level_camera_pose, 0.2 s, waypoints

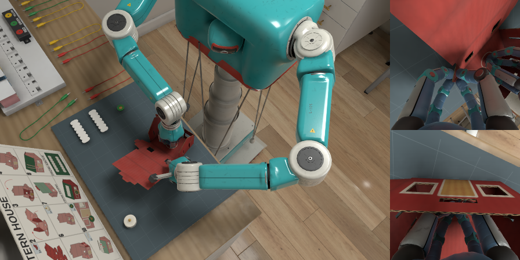R -43 995 480, -2 100 -3, 22 -3 -98, 0, tips 0 -4 123, 6 0 123, 0 4 123, -6 0 123. L -16 972 373, -16 89 43, -82 -36 44, 9, tips 0 11 122, 10 0 122, 0 -11 122, -11 0 122. Base. Camera 1017, 3 88 47, 100 -4 0
R489749370498600497522497402000t500500500i500500500m500500500r500500500 L496743343484589543418464544009t500500500i500500500m500500500r500500500 B500500500

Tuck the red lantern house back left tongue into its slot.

R489752370498600497522498402000t500529475i462500461m500463461r539500461 L497743342485589544418464544015t500504500i505500500m500496500r496500500
